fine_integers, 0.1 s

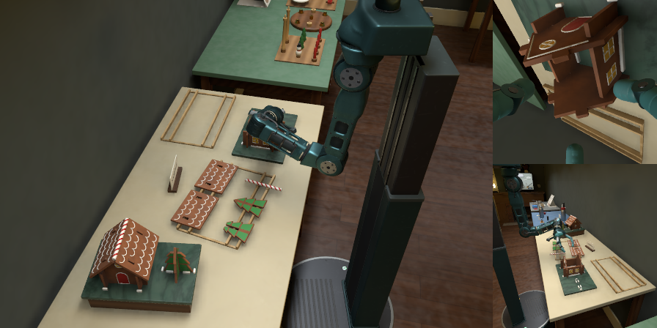R 310 -302 163, 12 -70 -70, 83 46 -32, 82, tips 0 -51 153, 42 24 153, -43 25 153. Base. Camera 374 1147 1284, 0 -74 -68, -100 0 0
30965,-30190,16338,11484,22683,-8546,8245,0,-5051,15315,4241,2448,15296,-4252,2455,15297,0,0,0

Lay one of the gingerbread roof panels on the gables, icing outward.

34143,-28864,15755,12496,21099,-6828,11479,0,-6751,15265,5841,3349,15246,-5853,3355,15247,-1,0,2
